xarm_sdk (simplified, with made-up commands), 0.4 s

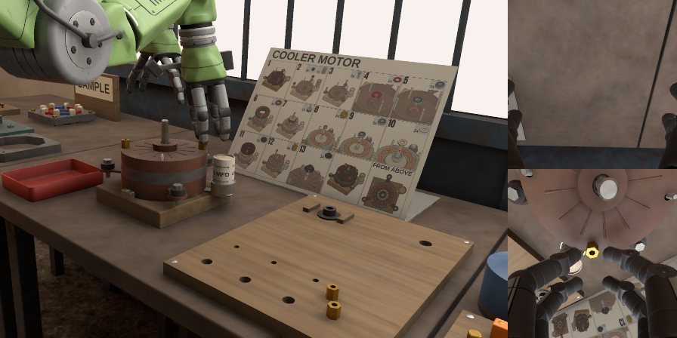R 440 5 114, 16 -5 -99, 30 95 0, 22, tips 18 -19 147, 18 19 147, -18 19 147, -18 -19 147. L 483 328 125, 0 0 -100, -31 95 0, 126, tips 19 86 139, 18 -86 139, -18 -86 139, -18 87 139. Base. Camera 40 -710 307, 54 78 -30, 83 -55 6
right.set_servo_cartesian([440.2, 5.1, 113.6, -179.7, 9.7, 162.7])
right.set_gripper_position(148)
right.move_thumb(18.2, -18.8, 146.8)
right.move_index(18.4, 19.1, 146.5)
right.move_middle(-18.4, 18.9, 146.6)
right.move_ring(-18.4, -19.2, 146.7)
left.set_servo_cartesian([482.9, 328.3, 125.4, 179.9, 0.0, -161.8])
left.set_gripper_position(850)
left.move_thumb(18.8, 86.1, 139.2)
left.move_index(18.4, -86.1, 139.1)
left.move_middle(-18.4, -86.1, 139.2)
left.move_ring(-18.4, 87.1, 138.9)
base.move(0.0, 0.0, 0.0)

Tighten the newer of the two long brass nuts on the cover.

right.set_servo_cartesian([437.4, 19.8, 113.8, -180.1, 9.6, 217.2])
right.set_gripper_position(146)
right.move_thumb(18.2, -18.9, 146.8)
right.move_index(18.4, 19.2, 146.5)
right.move_middle(-18.4, 19.2, 146.7)
right.move_ring(-18.4, -19.3, 146.6)
left.set_servo_cartesian([482.9, 328.2, 125.4, 179.9, 0.0, -161.8])
left.move_thumb(18.8, 86.7, 138.9)
left.move_index(18.4, -86.7, 139.3)
left.move_middle(-18.4, -85.4, 139.7)
left.move_ring(-18.4, 86.5, 139.1)
